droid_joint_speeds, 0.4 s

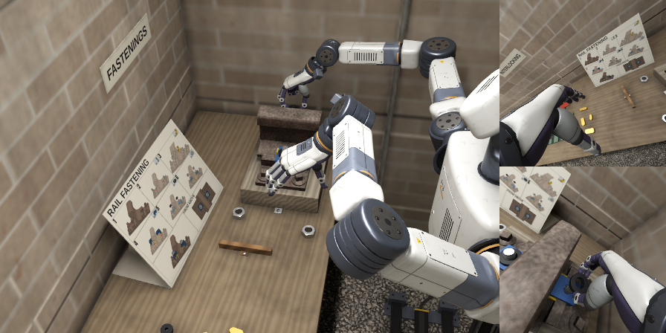R joints 66 99 -73 83 104 -48 -7, 453 -652 199, 1 10 -99, 98 -18 0, 36, tips 14 21 124, 24 73 125, 6 73 125, -10 43 56, -22 42 51. L joints 126 10 -91 106 -92 89 -85, 446 -69 399, 0 0 -100, -100 0 0, 96, tips 15 12 123, 21 -106 124, 4 -106 125, -13 -107 122, -28 -104 102. Torso joints 707. Base. Camera 458 796 1223, 8 -74 -66, -100 -6 -6

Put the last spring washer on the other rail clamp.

[-0.03, -0.02, -0.05, -0.02, 0.04, 0.08, -0.04, 0.77, 0.000, 0.000, 0.000, 0.000, 0.000, 0.000, 0.000, 0.000, 0.000, 0.000, 0.000, 0.000, 0.000, 0.000, 0.000, 0.00, 0.00, 0.00, 0.00, 0.00, 0.00, 0.00, 0.00, 0.000, 0.000, 0.000, 0.000, 0.000, 0.000, 0.000, 0.000, 0.000, 0.000, 0.000, 0.000, 0.000, 0.000, 0.000, 0.000, 0.000, 0.000, 0.000]
